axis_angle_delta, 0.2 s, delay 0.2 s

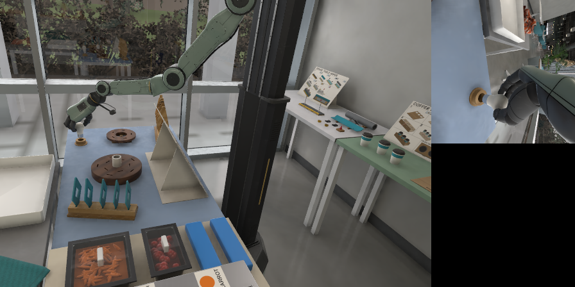R 622 -466 861, 2 -61 -79, 96 23 -16, 35, tips 20 27 149, 31 82 150, 8 80 150, -14 49 70. Base. Camera 815 974 1486, -52 -73 -44, -84 53 11

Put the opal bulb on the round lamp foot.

position: -0.3 0.6 0.9; rotation: 0.35 0.42 0.84 1.8; gripper: 2.0; thumb: 0.1 1.0 -0.1; index: -0.1 -0.7 -0.1; middle: 0.0 -0.4 -0.1; ring: 0.0 0.2 -0.3
base: 0.0 0.0 0.0
